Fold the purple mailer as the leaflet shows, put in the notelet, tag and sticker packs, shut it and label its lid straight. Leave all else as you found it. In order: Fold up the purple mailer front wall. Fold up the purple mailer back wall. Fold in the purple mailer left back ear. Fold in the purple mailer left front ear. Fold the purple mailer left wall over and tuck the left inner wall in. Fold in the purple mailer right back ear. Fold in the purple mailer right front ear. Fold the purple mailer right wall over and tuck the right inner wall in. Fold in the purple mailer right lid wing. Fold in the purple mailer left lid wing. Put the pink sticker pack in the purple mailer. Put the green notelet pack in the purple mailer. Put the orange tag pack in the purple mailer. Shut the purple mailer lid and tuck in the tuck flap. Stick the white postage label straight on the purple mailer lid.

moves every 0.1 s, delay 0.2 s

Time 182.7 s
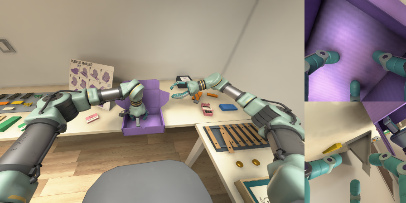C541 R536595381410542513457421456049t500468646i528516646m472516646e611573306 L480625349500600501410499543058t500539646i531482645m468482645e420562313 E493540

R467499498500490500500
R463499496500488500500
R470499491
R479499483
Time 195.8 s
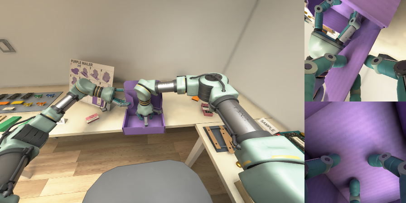C541 R492626351500600501418501443048t500465645i527515644m473515644e557552329 L466596364590542507460578547053t500536646i530482646m471483646e390582293 E493540

L456499492500487500500i500499500
R502505497i504503502 L454498489500486502500i495502500
R502498497 L455497483499489506500i495503500
R501492499502500500500 L462494475498494512500
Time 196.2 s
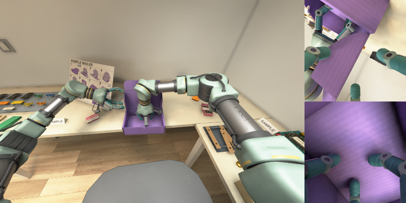C541 R492625351500600501418501443049t500465645i528515644m472515645e557552329 L454595362589542517455579542078t500545646i543475646m460477646e382583284 E493540

R500487501509500501500t500498501 L473491468497500517500
R498484504516500502500t500498501i504503501m496503501 L482489463496505521500
R497485505522500502500i502502501 L488489460496508523500
R496488509523500502500 L490489460495509524500
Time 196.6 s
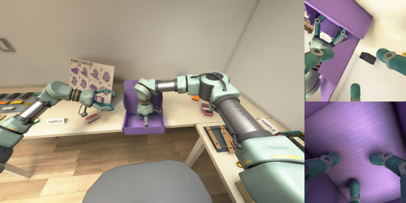C541 R492623350500600505418503443055t500464646i531517646m469517646e559549328 L442594355582553521443573538075t500545646i539477646m460477646e373577275 E493540

R495492514521500502500 L491489460495509524500
R495495520516500502500 L490488460495508525500
R496497526 L490487460495507525500
R497498531505500501500 L490485460496506526500
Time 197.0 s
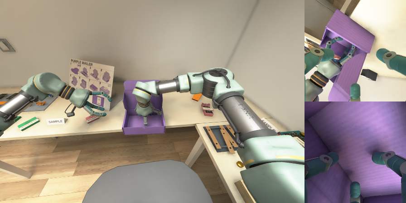C541 R490620355498596528418514445059t500462647i533519647m467519646e559547328 L438592343568573512430559540075t500545646i539477646m460477646e370566274 E493540

R498498534 L490484460496504526500
R498499536 L490484460496503526500
R498499536 L490483460497501526500
R498499535 L490483460497501526500
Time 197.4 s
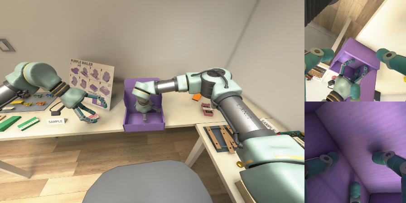C541 R489620365498594534417517446059t500463647i533519647m467519646e557548328 L434588330546589505419540543075t500545646i539477646m460477646e368556273 E493540

R498499533 L490483461497500526500
R499499527 L490484463497500525500
R500499517 L491485466498500523500
L493487472498500518500
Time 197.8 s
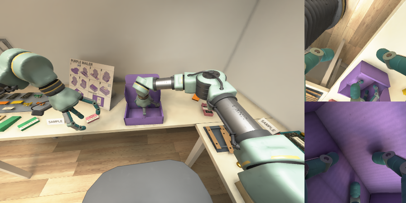C541 R488620376498594533417517446059t500463647i533519647m467519646e553550328 L430584318520598502411517543075t500545646i539477646m460477646e369546272 E493540

L496491482499500512500
hold
L500498496
hold
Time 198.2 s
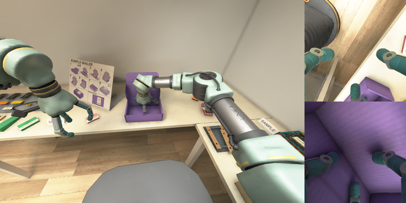C541 R488620379497594534417517446059t500463647i533519647m467519646e552550329 L427580310501600500410501543075t500545646i539477646m460477646e370539273 E493540

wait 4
R502498499 L502498498
R503498498
hold
hold
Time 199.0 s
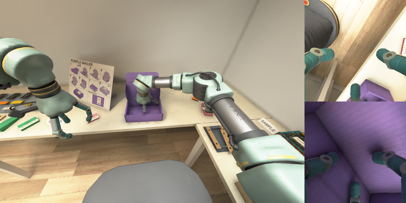C541 R488620379497594534417517446059t500463647i533519647m467519646e552550328 L427580309500600500410500543075t500545646i539477646m460477646e370539273 E493540

hold
hold
R501492494498500500500 L498503507500505500500t500508500i507496500m494496500
R500485489495500499500 L493508516500510500500t500511500i509495500m491495500
R499476485489501499500 L488515527500516500500m492495500
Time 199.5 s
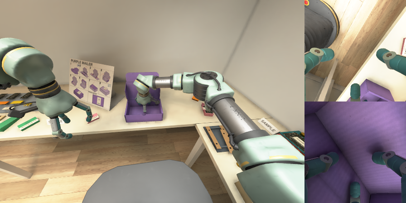C541 R488620378497594534417517446059t500463647i533519647m467519646e553550328 L427580310500600500410500543077t500547646i540477646m460477647e370539273 E493540

R498470483483501498500 L484519534500521500500i505497500
R499467481478501498500 L482521538500523500500
R501466479477501499500 L480521540500524500500
R508472474480501499500 L480521540500525501500
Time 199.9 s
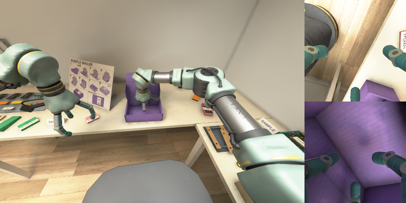C541 R488612374500598519417511445059t500462647i533519647m467519646e550544328 L422586319501600500420501560095t500556646i548472647m452472647e370541274 E493540

R517478470486500500500 L481521540501525501500
R528485465491499500500 L481521540501525501500
R539489462496498500500 L481521540501525500500
R549490460498496500500 L481522541501525500500
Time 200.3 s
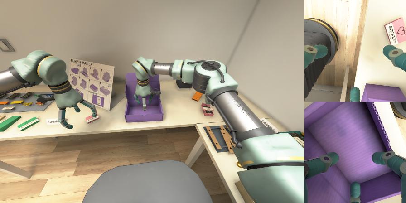C541 R492605365500600502417501444059t500462647i533519647m467519646e553539327 L416593332500600499439501579096t500556646i548472647m452472647e373542278 E493540

R556490459499493500500 L480522540501525500500
R561488459499491500500 L480523541501525500500
R563488459499490500500 L480524540501525501500
R564488460499490500500e564489478 L483529536501522501500
